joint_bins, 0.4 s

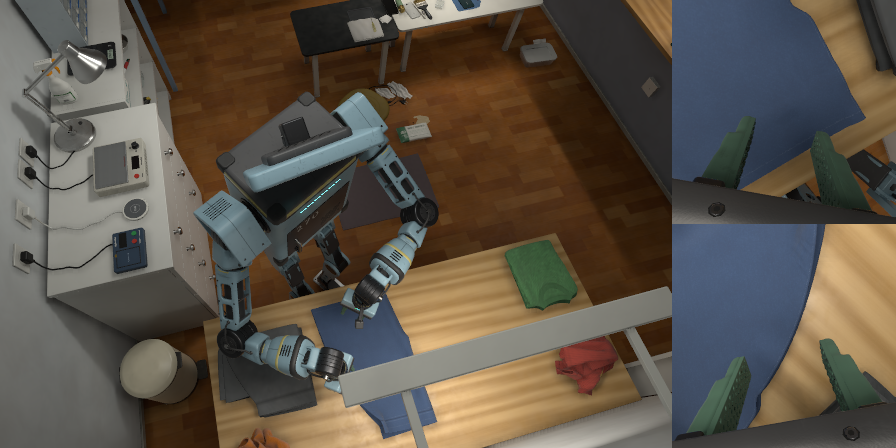R joints 37 34 -28 102 43 -96 8, 479 -269 915, 24 11 -96, 40 -91 0, 59. L joints 68 4 -82 90 68 -81 15, 343 -110 909, -9 -25 -96, -92 -35 18, 48. Torso joints 517. Base. Camera 589 -416 2414, -31 30 -90, 70 71 -1

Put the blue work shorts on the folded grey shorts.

124 138 125 143 147 129 93 138 135 147 131 129 135 132 80 117 128 128 128 128
